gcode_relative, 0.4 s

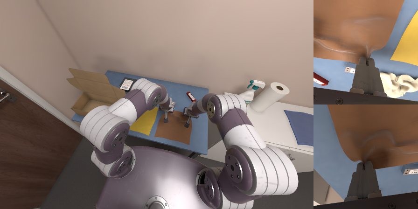R 475 -101 887, 36 -1 -93, 0 100 -1, 2. L 477 58 888, 38 0 -93, 1 100 0, 2. Base. Camera 13 17 1634, 55 14 -82, 24 -97 0

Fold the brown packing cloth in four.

T1 G91 G1 X-2.3 Y0.3 Z1.0 A0.0 B0.0 C0.0 S3.2
T2 G91 G1 X-1.2 Y0.2 Z0.7 A0.0 B0.0 C0.0 S0.0
